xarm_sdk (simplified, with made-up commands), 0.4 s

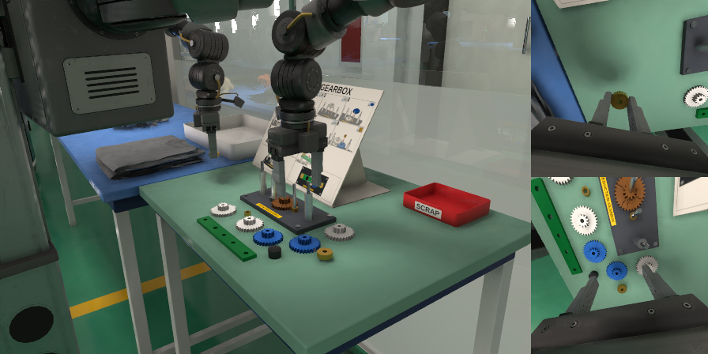R 382 -173 918, 1 0 -100, 100 -9 1, 77. L 421 234 894, 0 0 -100, -49 -87 0, 28. Base. Camera -143 -775 1220, 56 76 -33, 80 -60 -5
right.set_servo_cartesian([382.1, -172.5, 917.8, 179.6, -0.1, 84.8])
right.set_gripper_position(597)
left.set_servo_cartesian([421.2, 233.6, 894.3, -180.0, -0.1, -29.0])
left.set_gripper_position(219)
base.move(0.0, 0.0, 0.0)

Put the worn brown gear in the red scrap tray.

right.set_servo_cartesian([427.3, -83.0, 928.2, 179.8, 0.0, 84.8])
left.set_servo_cartesian([421.5, 234.1, 893.6, -180.0, -0.1, -29.0])
left.set_gripper_position(0)
base.move(0.2, 0.0, 0.0)
